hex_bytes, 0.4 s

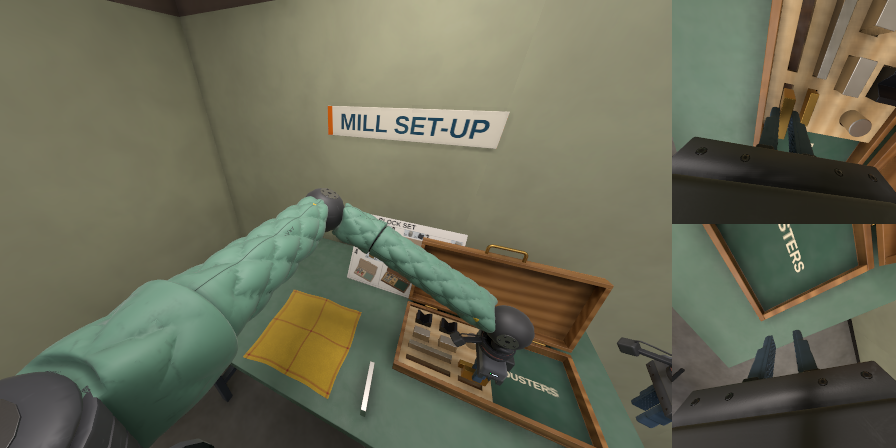R 641 588 186, 0 100 0, 61 0 79, 26. L 374 665 295, 0 100 0, 43 0 90, 14. Base. Head 22 32. Camera 1610, 0 53 85, 100 1 0

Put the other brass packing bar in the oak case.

800800800800800800C437F5803827800800800FFF800800800800800
